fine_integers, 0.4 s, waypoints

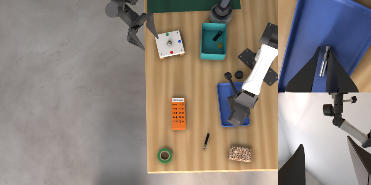R 405 -39 208, -6 98 -17, -100 -6 -5, 75. L 267 335 18, -8 -14 -99, -87 49 1, 18. Camera 866 568 1627, -19 -31 -93, -75 65 -7
40536,-3918,20777,-14056,12669,11281,7478,26693,33465,1796,15202,-25830,1127,1779

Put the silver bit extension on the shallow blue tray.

40530,-3915,20758,-14056,12668,11280,7474,26403,33291,3208,14994,-25528,1123,4260
